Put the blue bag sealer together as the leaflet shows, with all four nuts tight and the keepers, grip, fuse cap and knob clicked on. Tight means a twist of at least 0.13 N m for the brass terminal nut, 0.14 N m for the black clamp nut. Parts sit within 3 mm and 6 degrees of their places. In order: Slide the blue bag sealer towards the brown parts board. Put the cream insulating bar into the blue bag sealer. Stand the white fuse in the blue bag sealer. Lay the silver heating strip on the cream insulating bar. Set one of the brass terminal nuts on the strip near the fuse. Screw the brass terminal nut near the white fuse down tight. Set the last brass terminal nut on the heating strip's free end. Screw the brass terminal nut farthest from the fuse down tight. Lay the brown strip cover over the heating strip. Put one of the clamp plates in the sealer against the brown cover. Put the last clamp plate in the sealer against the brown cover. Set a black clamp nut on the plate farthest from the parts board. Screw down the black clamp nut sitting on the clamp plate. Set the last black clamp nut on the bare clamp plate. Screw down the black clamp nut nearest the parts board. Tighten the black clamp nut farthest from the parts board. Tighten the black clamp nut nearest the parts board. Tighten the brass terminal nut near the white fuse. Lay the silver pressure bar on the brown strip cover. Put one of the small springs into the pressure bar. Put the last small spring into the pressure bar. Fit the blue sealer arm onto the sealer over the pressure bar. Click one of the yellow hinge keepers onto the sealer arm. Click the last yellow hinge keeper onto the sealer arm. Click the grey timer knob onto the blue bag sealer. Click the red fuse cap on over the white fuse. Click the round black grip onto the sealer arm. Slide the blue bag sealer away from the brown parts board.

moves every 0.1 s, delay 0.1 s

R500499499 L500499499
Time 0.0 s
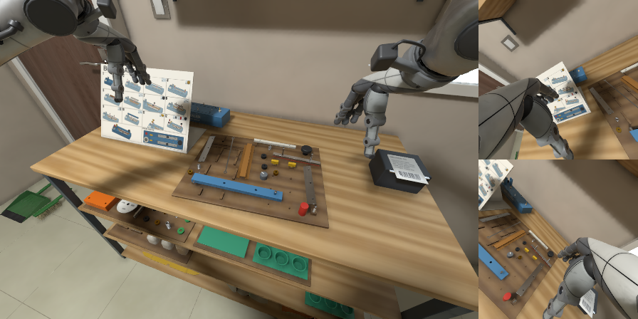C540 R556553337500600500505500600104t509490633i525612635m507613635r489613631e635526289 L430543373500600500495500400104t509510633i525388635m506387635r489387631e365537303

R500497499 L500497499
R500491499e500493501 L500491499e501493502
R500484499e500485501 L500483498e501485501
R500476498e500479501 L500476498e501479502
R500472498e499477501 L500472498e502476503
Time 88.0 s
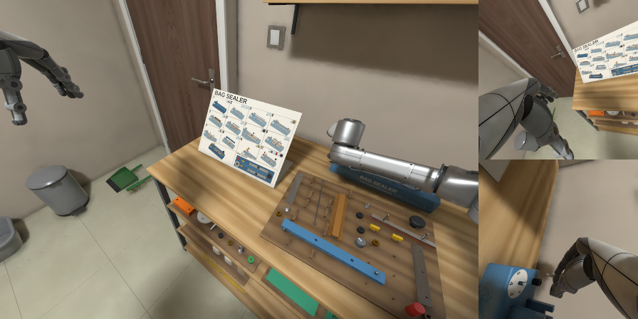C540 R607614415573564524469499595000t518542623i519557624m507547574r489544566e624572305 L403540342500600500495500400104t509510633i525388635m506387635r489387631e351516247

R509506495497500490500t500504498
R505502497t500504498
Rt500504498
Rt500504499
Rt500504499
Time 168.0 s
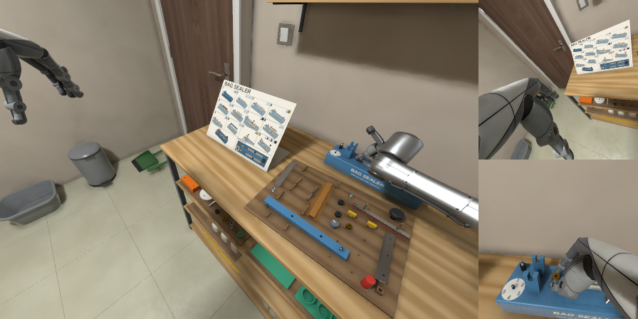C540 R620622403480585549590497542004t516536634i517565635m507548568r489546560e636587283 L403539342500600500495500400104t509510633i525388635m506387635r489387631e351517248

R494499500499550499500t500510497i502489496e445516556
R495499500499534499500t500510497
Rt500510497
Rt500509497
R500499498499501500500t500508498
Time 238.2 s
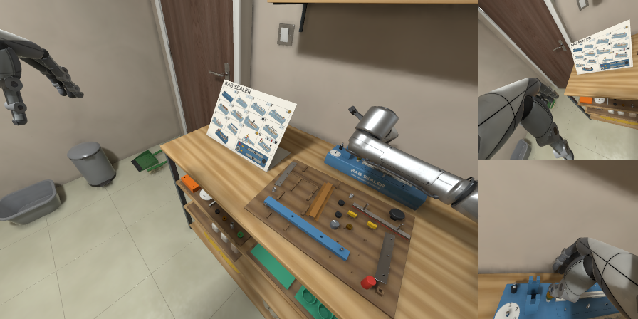C540 R620606403507592540593480531027t515530634i526572636m507573635r489544571e630580295 L403540342500600500495500400104t509510633i525388635m506387635r489387631e351516247

R500505500494486497500m500499500
R500505500493486497500t500499500i500499500m500499500e506492495
R501505500493486498500t500501500i500499500m500499500e506490496
R501505500493487498500t500504499i500497499m500498499
R501505500493487498500t500501500i500499500m499500500
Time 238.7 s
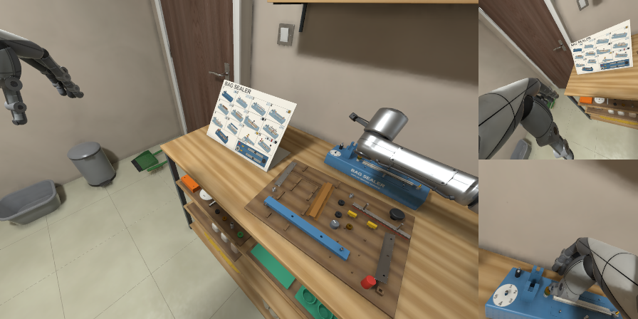C540 R620610403503596528579481558021t515532634i526568635m507569635r489544571e634575292 L403540342500600500495500400104t509510633i525388635m506387635r489387631e351516248

R500506500493486498500i500501500m500500501
R500507500492486498500t500499500
R501507500491487498500
R501507500491487499500
R500507501492487499500m500500499
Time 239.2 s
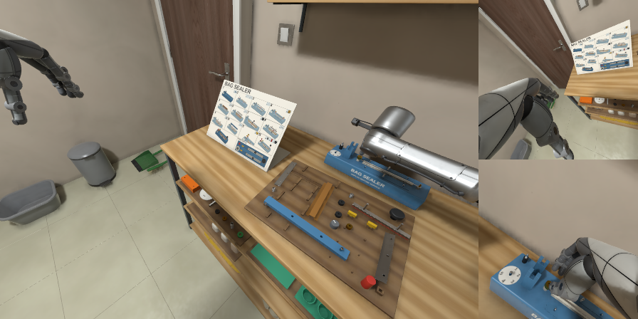C540 R620614403501599515564488576021t515532634i526569635m507569636r489544571e635573292 L403540342500600500495500400104t509510633i525388635m506387635r489387631e351516248

R500508501493489499500
R500509500493491499500
R500507499495494499500
R500502499
hold
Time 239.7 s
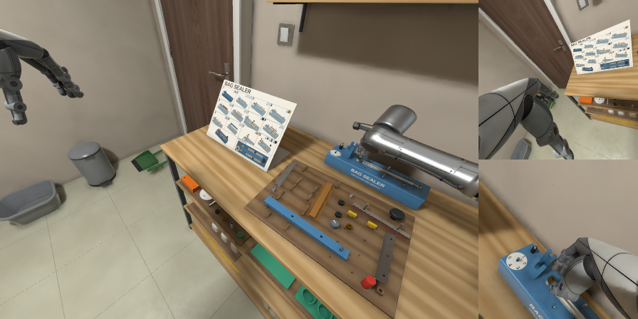C540 R620618403502600503551496586021t516532634i526569635m507569635r489544571e634571293 L403540342500600500495500400104t509510633i525388635m506387635r489387631e351516247

hold
R500503499
R501508499
R501510499
R500508499
R499505499501499500500
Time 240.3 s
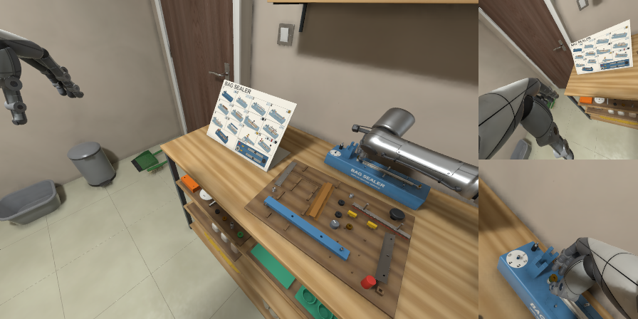C540 R621621403502600503551496586021t516532634i526569635m507569635r489544571e634572293 L403540342500600500495500400104t509510633i525388635m506387635r489387631e351516248

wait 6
R499499499
hold
hold
hold
Rt500502500i500497500m500497500
Rt501504500i500495500m500496500
